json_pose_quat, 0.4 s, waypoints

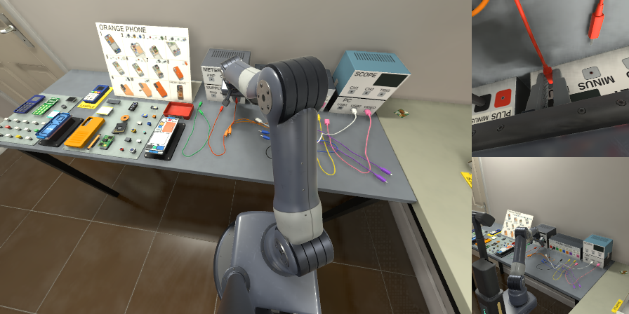R 648 243 865, 47 -1 -88, 1 100 -1, 10. Base. Camera 9 163 1355, 53 7 -84, 13 -99 0
{"arm": {"position": [0.648, 0.243, 0.865], "rotation": [0.241, 0.004, 0.970, -0.004], "gripper": 0.010}, "base": [0.000, 0.000, 0.000]}

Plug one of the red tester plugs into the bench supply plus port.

{"arm": {"position": [0.668, 0.244, 0.866], "rotation": [0.261, 0.005, 0.965, -0.002], "gripper": 0.000}, "base": [0.000, 0.000, 0.001]}
